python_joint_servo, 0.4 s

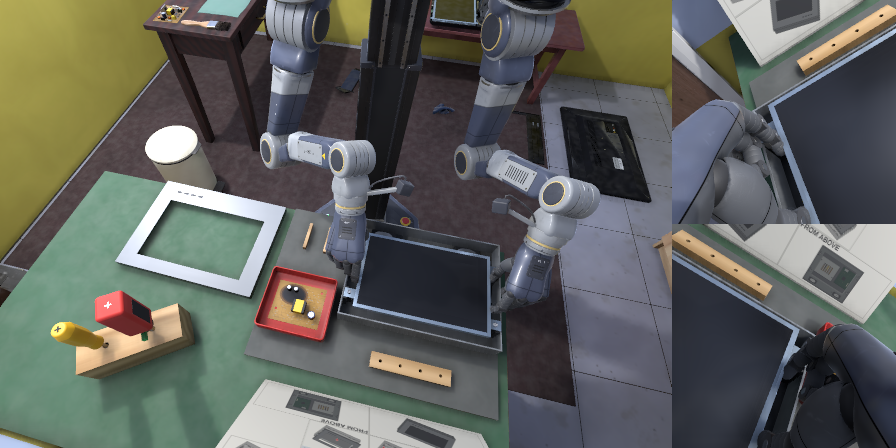R joints 25 21 -60 112 -3 -90 50, 455 -56 907, 2 16 -99, 99 -15 0, 34, tips 14 13 125, 15 81 125, 6 44 74, -10 40 66, -21 39 59. L joints 17 18 -2 104 22 -89 -14, 498 228 905, -1 -16 -99, -99 16 -1, 34, tips 15 -13 124, 15 -80 125, 6 -44 75, -10 -40 66, -21 -39 60. Torso joints 600. Base. Camera 760 -86 1576, -52 -3 -86, -8 100 1
right.servo_j([0.434, 0.369, -1.053, 1.951, -0.049, -1.577, 0.874])
right.gripper.move(0.034)
right.move_thumb(0.014, 0.013, 0.125)
right.move_index(0.015, 0.081, 0.125)
right.move_middle(0.006, 0.044, 0.074)
right.move_ring(-0.010, 0.040, 0.066)
right.move_little(-0.021, 0.039, 0.059)
left.servo_j([0.296, 0.319, -0.041, 1.807, 0.379, -1.546, -0.252])
left.gripper.move(0.034)
left.move_thumb(0.015, -0.013, 0.124)
left.move_index(0.015, -0.080, 0.125)
left.move_middle(0.006, -0.044, 0.075)
left.move_ring(-0.010, -0.040, 0.066)
left.move_little(-0.021, -0.039, 0.060)
torso.move(0.600)
base.move(0.000, 0.000, 0.000)

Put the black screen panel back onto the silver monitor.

right.servo_j([0.420, 0.359, -1.063, 1.936, -0.061, -1.554, 0.896])
right.gripper.move(0.019)
right.move_thumb(0.032, 0.017, 0.124)
right.move_index(0.018, 0.077, 0.125)
right.move_middle(0.006, 0.044, 0.075)
right.move_ring(-0.011, 0.040, 0.066)
right.move_little(-0.022, 0.040, 0.059)
left.servo_j([0.283, 0.299, -0.050, 1.805, 0.392, -1.532, -0.246])
left.gripper.move(0.019)
left.move_thumb(0.030, -0.017, 0.124)
left.move_index(0.018, -0.077, 0.126)
left.move_middle(0.005, -0.044, 0.074)
left.move_ring(-0.010, -0.041, 0.065)
